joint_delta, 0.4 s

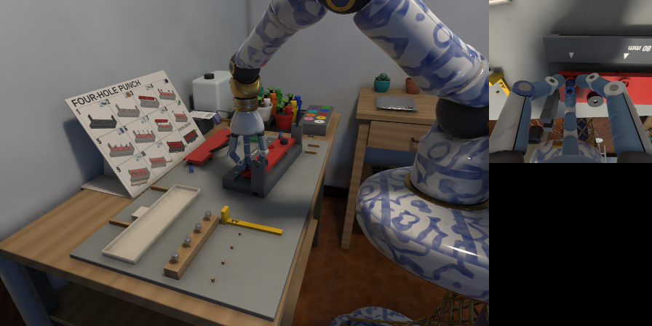R joints -35 48 -58 104 50 60 83, 511 -36 83, -3 5 -100, -60 -80 -2, 20, tips 0 -18 147, 15 9 146, -15 9 147. Torso joints 521. Base. Camera 262 648 453, 32 -83 -45, -94 -34 -3

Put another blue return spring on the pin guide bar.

R495491492497490510507503t500499500i502501501m499501500
